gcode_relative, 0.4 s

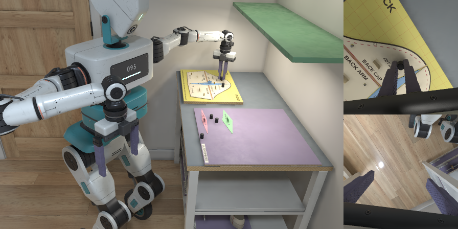R 349 -269 167, 0 0 -100, 0 100 0, 128. L 122 808 45, 0 0 -100, 98 21 0, 15. Base. Camera 941 -781 795, -52 69 -51, 79 62 3

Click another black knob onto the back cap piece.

T2 G91 G1 X0.0 Y-0.1 Z-18.5 A0.0 B0.0 C0.0 S0.3
